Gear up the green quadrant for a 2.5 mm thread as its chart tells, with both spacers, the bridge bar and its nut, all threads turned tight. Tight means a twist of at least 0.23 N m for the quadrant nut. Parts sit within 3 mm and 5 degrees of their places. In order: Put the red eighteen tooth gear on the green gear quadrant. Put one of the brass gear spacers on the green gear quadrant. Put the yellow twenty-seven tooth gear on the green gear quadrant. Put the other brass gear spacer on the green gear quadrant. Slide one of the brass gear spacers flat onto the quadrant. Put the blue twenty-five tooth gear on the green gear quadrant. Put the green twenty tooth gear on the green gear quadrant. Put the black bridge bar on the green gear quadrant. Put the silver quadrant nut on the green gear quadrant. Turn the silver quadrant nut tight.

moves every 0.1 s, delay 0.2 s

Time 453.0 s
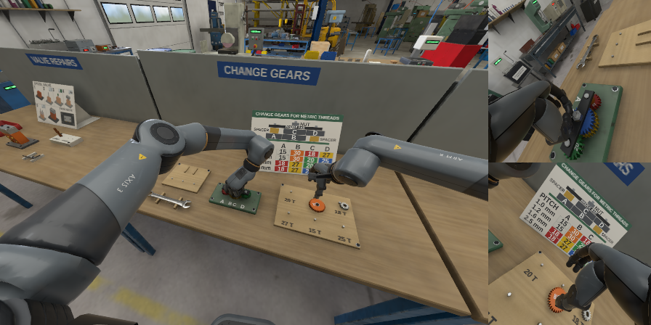C542 R565617348500600500512500599060t517508624i527585624m506584625r487540566e623546262 L493638355499600499583502556000t516457605i524449608m506455564r486458557e456552321 E507542

Lt503493494i499512490m500500501r500500501
L503499505t501506499i500497497m500501505r500501505
L502497505t500518502i502483501m500500506r500502508
L502492504500502500500t500519503i502481502m500501508r500500507
L500489503500504500500t500516504i502483502m500500506r500501505
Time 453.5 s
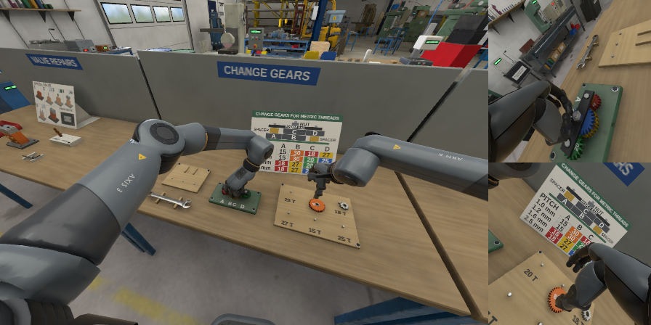C542 R565617348500600500512500599060t517508624i527585624m506584625r487540566e623546262 L493638355499600499583501556000t516458605i524448608m506456565r487458558e456552321 E507542

L499490505501506499500t501508500i501493500m500500505r500501503
L498493508501508499500t501503500i500499500
R499500500 L498496507501508499500
L499499505501505500500i500502500
L500500503t500499500
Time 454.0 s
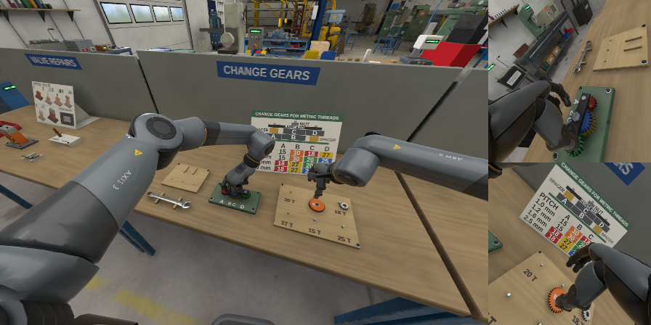C542 R565617348500600500512500599060t517508624i527585624m506584625r487540566e623546261 L493633358500600499587500548019t517478607i526428609m506456575r487460566e455548320 E507542

hold
Li500501500
hold
R501500500 L500501499t501498500i500502500
R501500500 L500504498i500503499
L499507497t501493498i500507497m500500497r500500498
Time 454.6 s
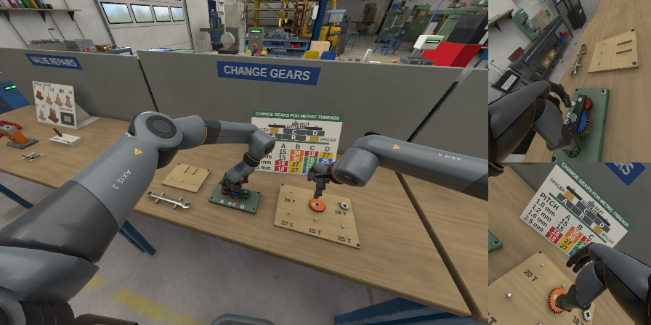C542 R565618348500600500512500599060t517508624i527585624m506584625r487540566e623546262 L493633359500600500590500545017t517477608i526431609m506456575r487460567e456548320 E507542

L498509498t500499500i500501500m500501500r500500501
L499509499t500496499i500504499m500500498r500500499
L500507500t499502501i500497502m500500502r500500501
L500504500499500500500
Li500497501
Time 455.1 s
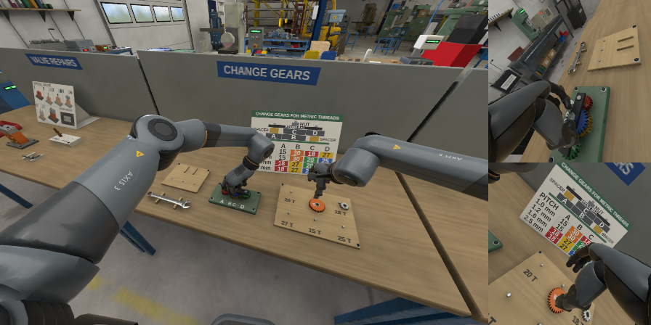C542 R565618348500600500512500599060t517508624i527585624m506584625r487540566e623546261 L493637358500600500589500545011t518473607i526435608m506457574r487460566e455550320 E507542

L500500500500500500500
L500500500
hold
Lt500497500i500503500
Lt500495500i499505500
hold
Li499505500
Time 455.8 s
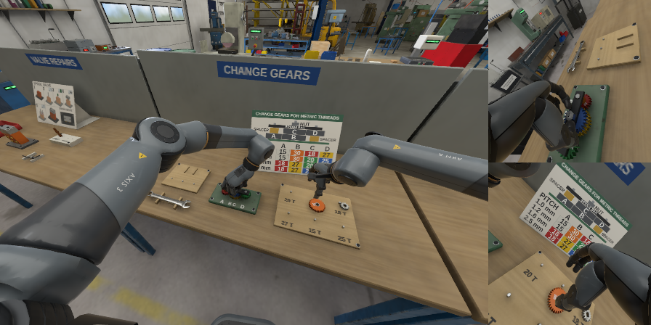C542 R565618348500600500512500599060t517508624i527585624m506584625r487540566e623546261 L493638358500600500590500545011t517473608i526435609m506456575r487460567e456551320 E507542

Li499505500
Lt500499500i499505500
Lt500498500i500500499
Lt501499499i500504498m500500499
Lt501492496i499510494m500500497r500500498
Lt503485492i499516490r500500497
Lt503484492i499518489m500500497
Lt503483492i499519489m500500497r500500497
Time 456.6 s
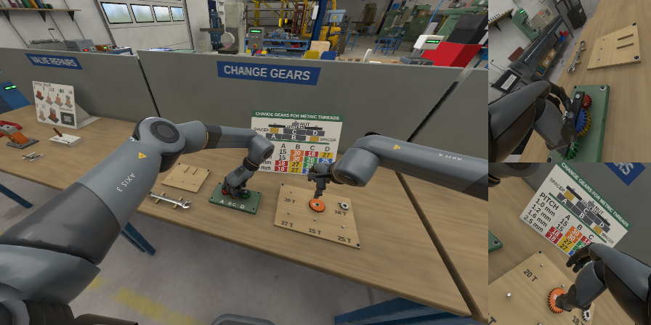C542 R565618348500600500512500599060t517508624i527585624m506584625r487540566e623546261 L493638358500600500589500545004t517468607i525441609m506456574r487460566e456551320 E507542

Lm500500497r500500497
Lm500500497r500500497
R501500500 Lt503482491i499518488m500500497r500500497
L501501500500501500500
L501501500500506500500m500500497r500499497
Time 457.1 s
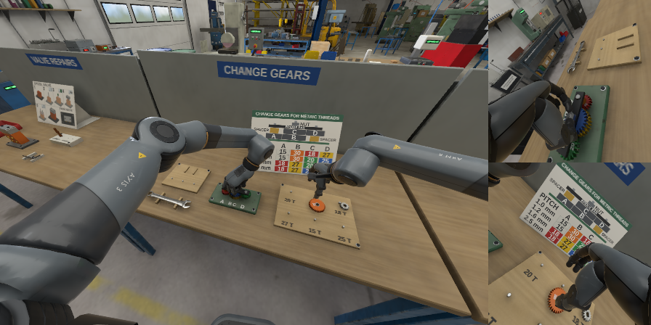C542 R565618348500600500512500599060t517508624i527585624m506584625r487540566e623546261 L493638358500600500589500545003t517468608i525441610m506456569r487460561e456550320 E507542

L501501500500511500500
L501501500500514500500m500500497
L501501501500514500500m500499498r500499499
L501501501500510500500
L500501501500507500500
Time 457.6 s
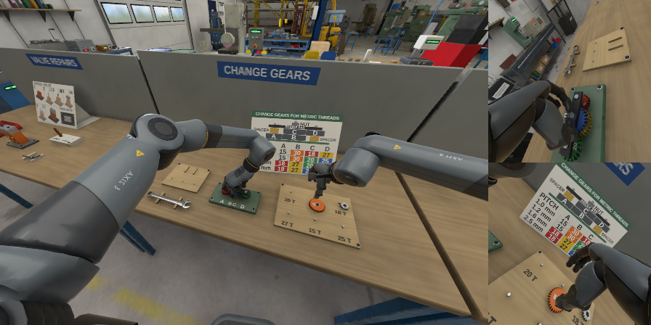C542 R565618348500600500512500599060t517508624i527585624m506584625r487540566e623546261 L493638358500600500595500532003t518468608i525441610m506456565r487459558e456548321 E507542

L500500501500499500500
hold
hold
hold
L501500500
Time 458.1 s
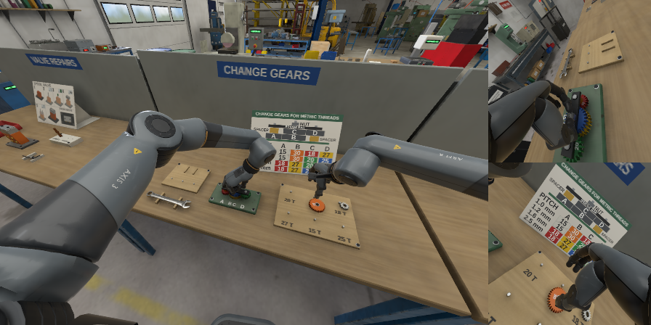C542 R565618348500600500512500599060t517508624i527585624m506584625r487540566e623545261 L492637358500600500596500527004t518468608i525441610m506455564r487458557e455547320 E507542

L501500500500502500500
L501500500500508500500
L500500500500514500500
L500501501500517500500
L500501501500515500500
L500501501500509500500
